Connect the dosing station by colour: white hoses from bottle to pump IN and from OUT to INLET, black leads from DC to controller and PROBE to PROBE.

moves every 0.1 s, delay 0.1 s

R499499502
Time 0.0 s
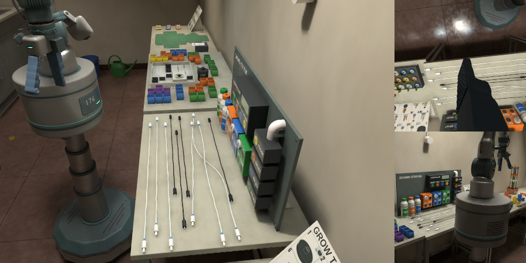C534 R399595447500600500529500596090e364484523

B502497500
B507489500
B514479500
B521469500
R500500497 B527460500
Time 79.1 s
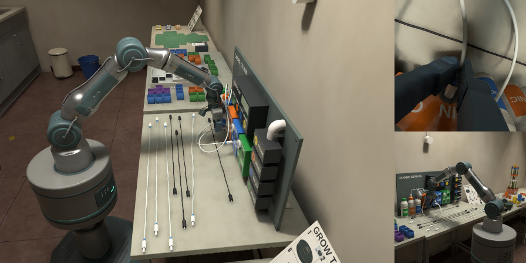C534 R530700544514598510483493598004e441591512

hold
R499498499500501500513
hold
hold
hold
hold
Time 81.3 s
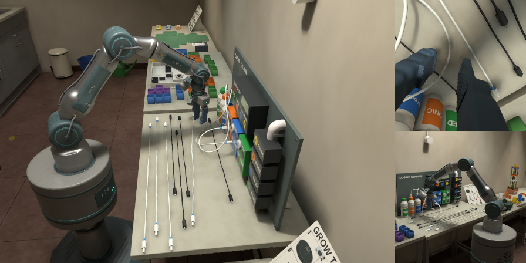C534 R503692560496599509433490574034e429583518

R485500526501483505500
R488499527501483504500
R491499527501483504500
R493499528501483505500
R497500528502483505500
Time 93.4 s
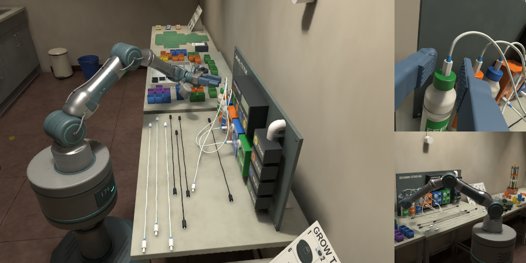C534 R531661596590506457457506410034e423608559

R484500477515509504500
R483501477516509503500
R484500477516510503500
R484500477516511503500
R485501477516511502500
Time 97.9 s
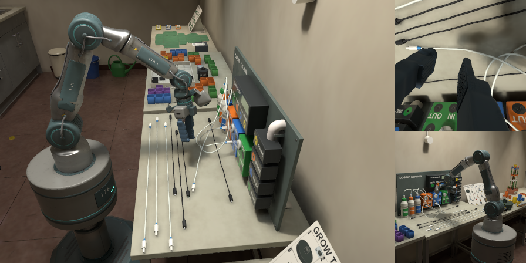C534 R497682499516597481549509587034e408567497

R501505482507517496500
R500504482507517496500
R501504482507516496500
R501504482506516496500
R501504482506517496500
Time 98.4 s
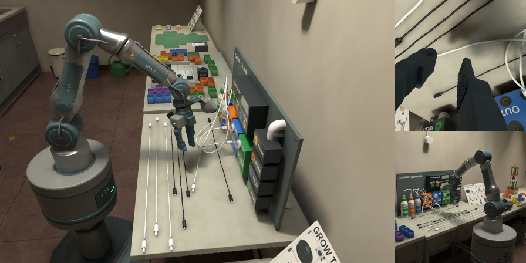C534 R498685490518598488572496569034e408567493

R501504483506517496500
R501504483507517496500
R501504482507517497500
R502504482506517497500
R502504483506516496500
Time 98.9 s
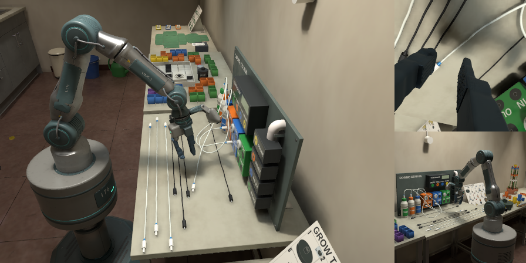C534 R499688480522597494591482538034e409567488

R501505483506516496500
R501506483506517496500
R502507484506517496500
R502507484505516497500
R502507486505515497500
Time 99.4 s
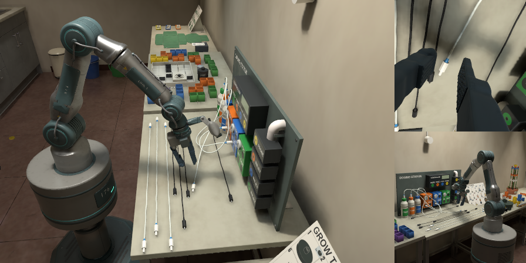C534 R500691471527596497596473508034e410567484

R502511487504512497500
R503518485502507498500
R503521486
R503520491500501500500
R501514496
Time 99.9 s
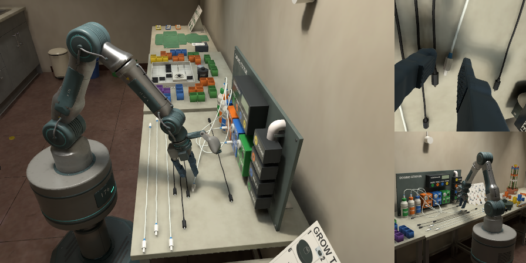C534 R502701464530595498595470492034e416570480

R500506499
hold
hold
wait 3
R499499501
hold
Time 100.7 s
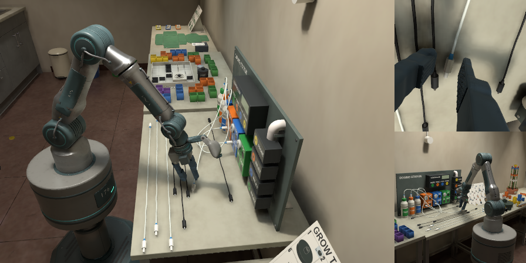C534 R502703463530595498595470492034e419572479

hold
hold
R494504504500500501466
R488509507500500503500
R484512509500500503500
R483513509500500503500
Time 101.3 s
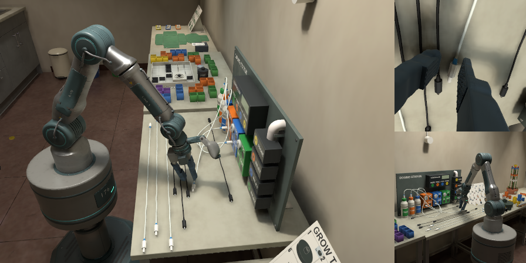C534 R500706465528596498596472492018e419572480

R487513508500500503500
R494511505
R498510502500500501500
R499509500
R496505500
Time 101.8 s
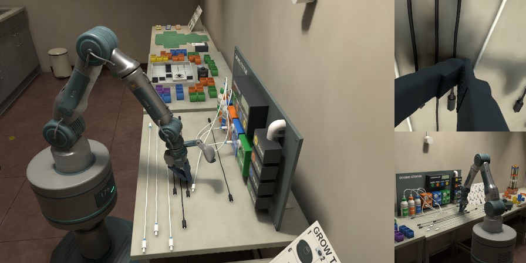C534 R495713469524597498597476492000e422574481

R492501500
R490499500
R490499501
R493497500
R498494500500500500518
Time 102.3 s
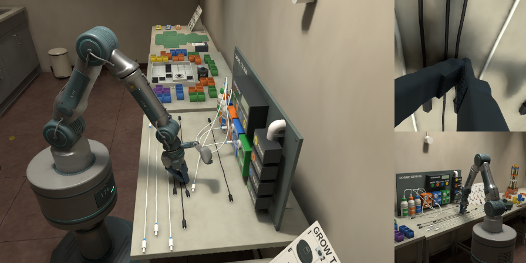C534 R492714469524597498597476492000e422574481

R503486499
R507480497
R515486494
R522496492
R522504492
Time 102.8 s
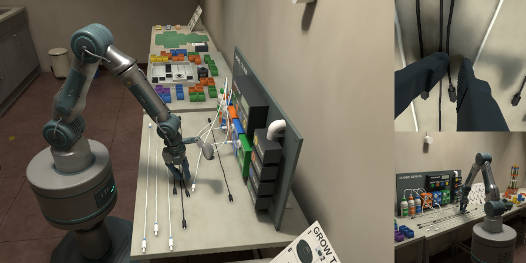C534 R495708467524597498597475492018e419572481

R518506493
R510507496
R504508498
R501508500
R501508500
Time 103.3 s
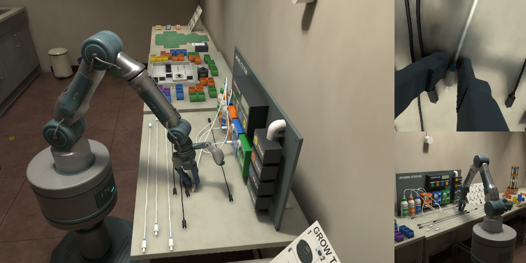C534 R503712464524597498597476492018e426577478

R500505500
R499502500
hold
R499502500500500500482
hold
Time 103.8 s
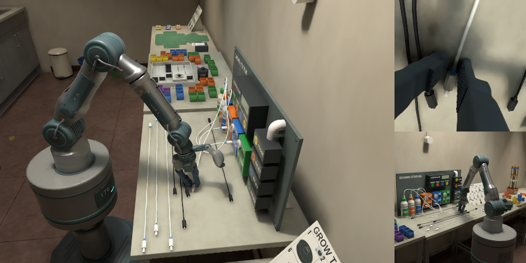C534 R503714464525597498597475492017e428578478

hold
hold
R499500500
R499492500
R499483500
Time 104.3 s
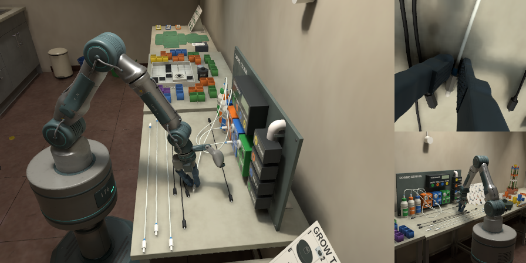C534 R503714464524597498597476492012e428578478

R498478500
R499479500
R499488500
hold
R499499500
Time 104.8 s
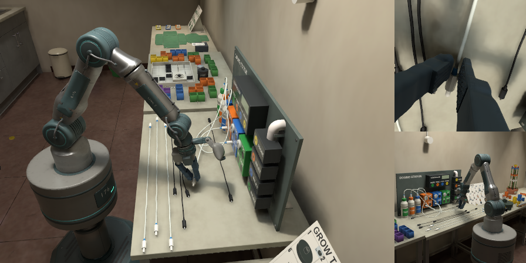C534 R503706464524597498597476492012e423574479

hold
R499498500500499500500
R500495501499494501500
R500491501498488501500
R501489503498485502500
R503488504498484502500
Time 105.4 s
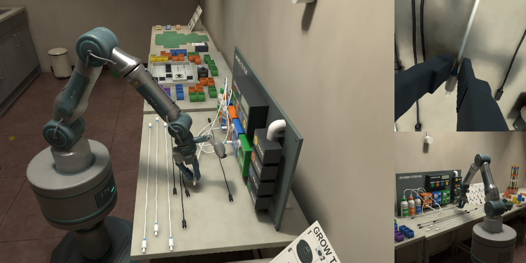C534 R504704465523597498597477501012e422574479

R505489505497483502500
R505490505497482501500
R506491506498482501500
R506492507498483501500
R507494507498483501500
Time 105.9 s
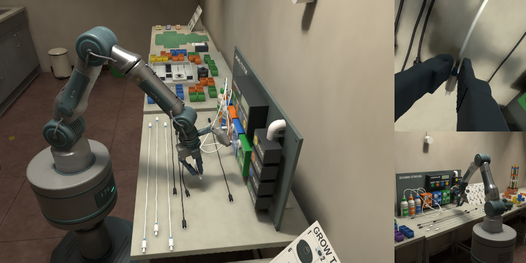C534 R507699467520598501592481534012e422574480

R507494507498483501500
R507494507498483501500
R507495508498483501500
R507495508498483501500
R507495507499482501500
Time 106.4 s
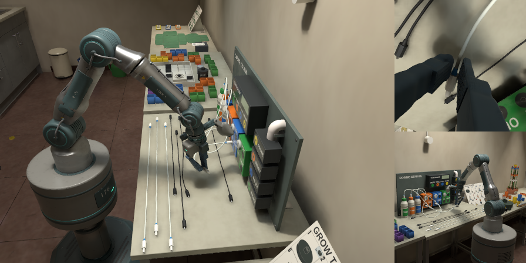C534 R511697471517599503576485563011e425575481

R507496507499482501500
R508496508499483501500
R508496508499483501500
R508496507499483500500
R507497507499483500500
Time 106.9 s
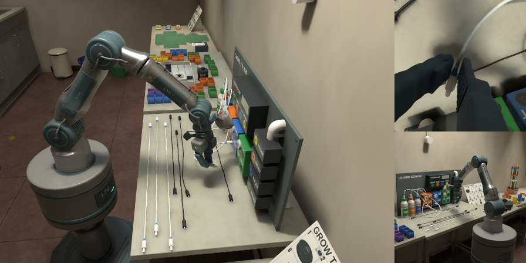C534 R516695475513599505551489585011e428578482

R507497508499482500500
R508496508499482501500
R508497507499483501500
R508499507499483500500
R508499507500483500500
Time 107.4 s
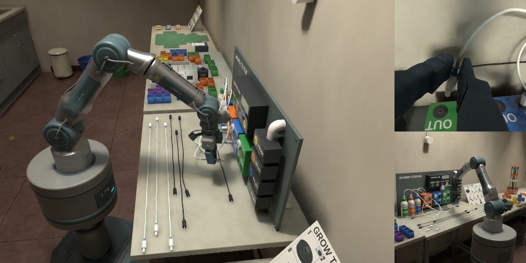C534 R521694479510599507520491598011e432581483

R508499506500483500500
R508501505500484500500
R512503506500488500500
R515507507500493500500
R515509506
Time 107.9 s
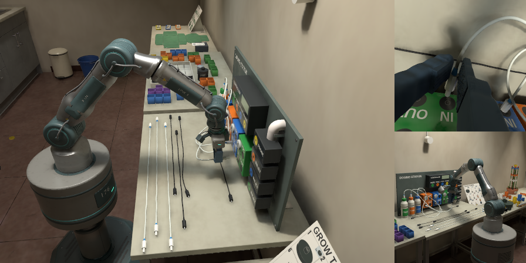C534 R527695482507599509491492599011e438585484

R512509504
R506505501
hold
hold
R499499500
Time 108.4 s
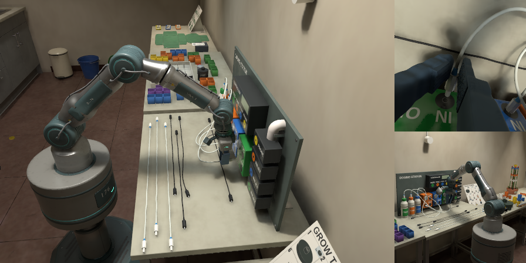C534 R532699484507599509489492599011e443590485

R500499500500499500500
R503499500
R506499500499499500500
R507499500
R505498500
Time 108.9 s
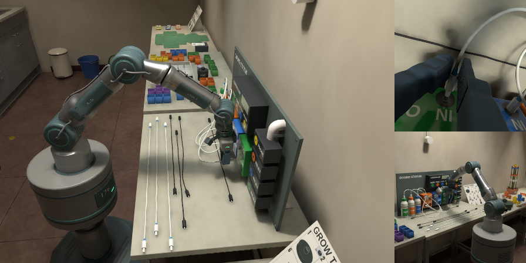C534 R534699484506599508487493599011e445592485

R505497500
R504498500
R505498501
R506498501
R506498501
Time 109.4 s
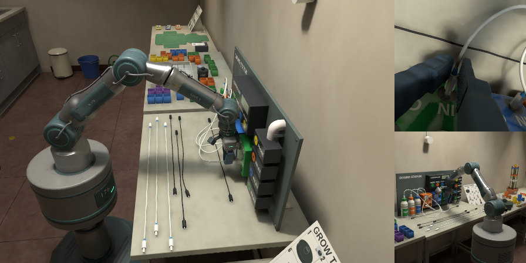C534 R536699484506599508487493599011e446594485

hold
hold
hold
R501499500
R500499500500500499510
R499499500500500499507
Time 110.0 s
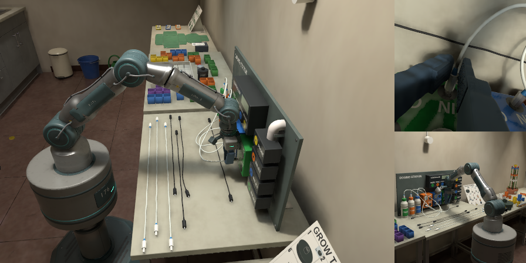C534 R537699484506599508487493599011e447594485

hold
hold
hold
R496500499501499497500
R493502499501498495500
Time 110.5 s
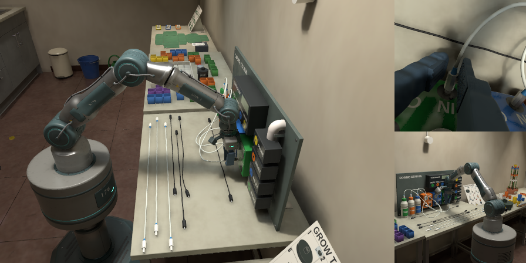C534 R537699485507599508487493599018e446594485

R492502498501498495500
R493503498501498495500
R497501497
R500499496
R501499497
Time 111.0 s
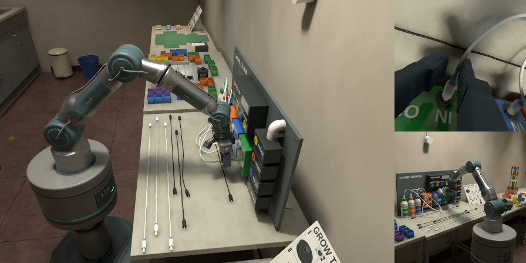C534 R535701484514598510483493598018e442589484

hold
hold
R499498500500500500482
hold
hold
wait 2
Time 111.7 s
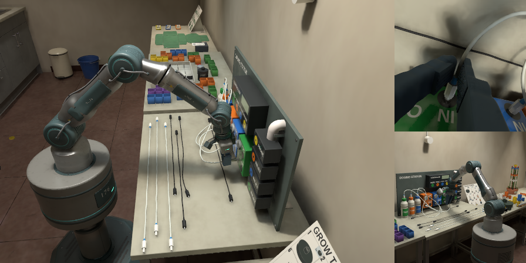C534 R535701483514599510483493598006e443590484

hold
R501498499
R504496499
R508496500
R512496500
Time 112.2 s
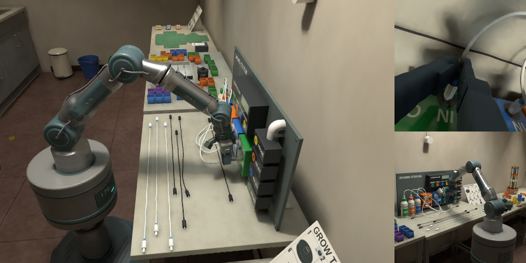C534 R535701483513599510483492598005e443590484

R515496501
R518495502
R518495502
R515497501
R513497501
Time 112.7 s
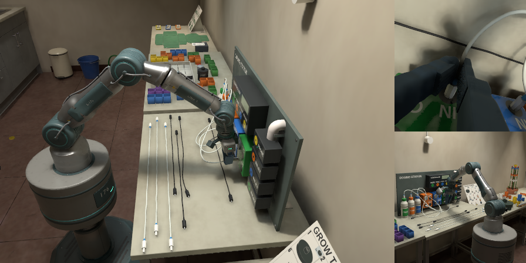C534 R537700483512599510483492598004e445593484

R509498501
R504498500
R500498500
R498499499
hold
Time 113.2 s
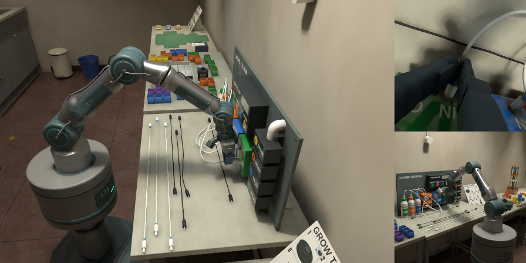C534 R537700483513599510483492598004e444591484

hold
R498498500500501499513
hold
hold
R499498499
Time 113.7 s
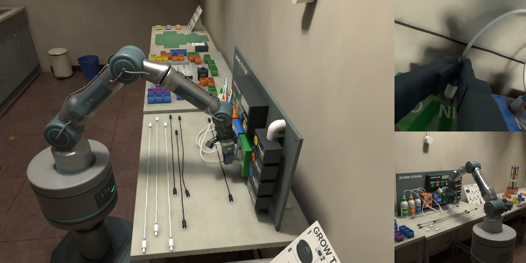C534 R537700484514598510483493598015e443590484

R499497499
R496490498
R493482497501500500515
R489479494501502500500
R486481489501505500500
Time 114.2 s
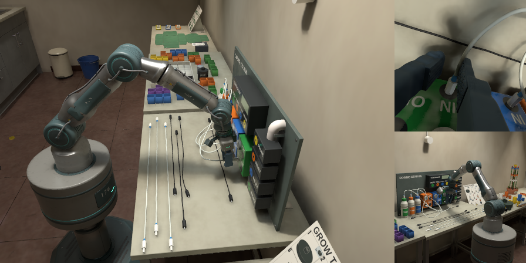C534 R535697483515598510484492598033e441588484

R481488481502510500500
R477495474503515501500
R475499470503518501500
R475499470503518501500
R475499470503518501500
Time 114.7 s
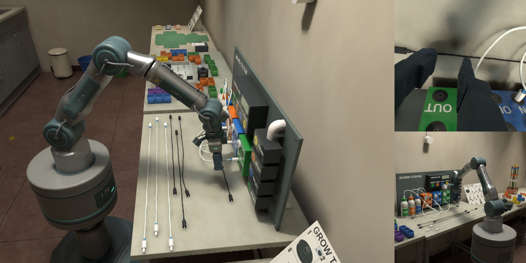C534 R525692472517598511505488599034e432581479

R476499469503518500500
R477499468503518500500
R477499468503518500500
R478499468503518501500
R479499468503518501500
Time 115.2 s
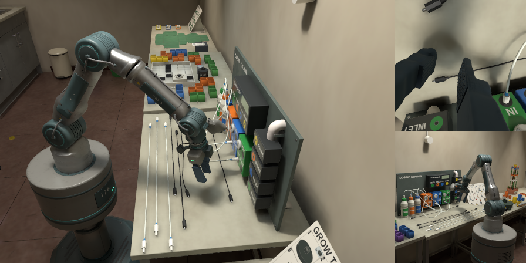C534 R511692456520597511539482590034e423575473

R480499467503518500500
R480500467503518500500
R481500466503518500500
R482499467503518500500
R482499466503518500500
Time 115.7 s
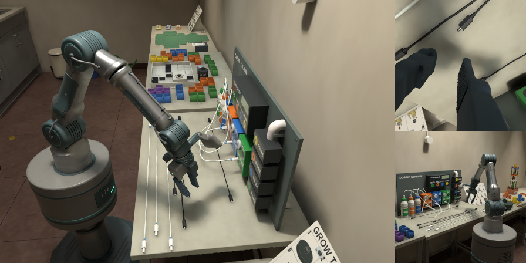C534 R500692438524597510567476570034e416573466

R482500466503518501500
R483500466503518501500
R484500466502518500500
R484500466502518500500
R485500466503517500500
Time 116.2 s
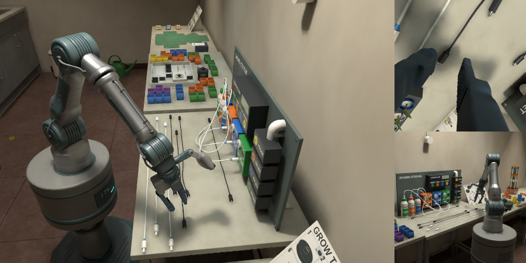C534 R490692419527596508587472541034e411573459

R487503468503517499500
R489507471502515499500
R492513476501510500500
R495517482500506500500
R497519489
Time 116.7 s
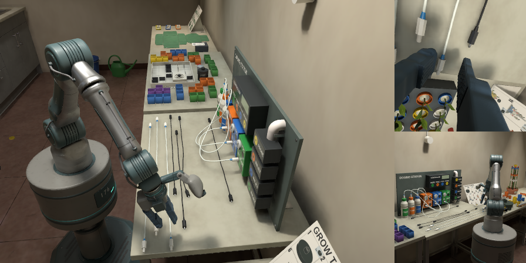C534 R483696402530595505594470514034e410575451

R499517496
R500510500
hold
hold
hold
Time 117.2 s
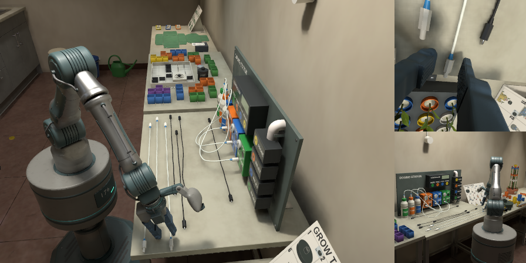C534 R483704399530595504595470512034e413579447

hold
hold
hold
R500498502
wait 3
R499508502500500500484
R499518503500501500500
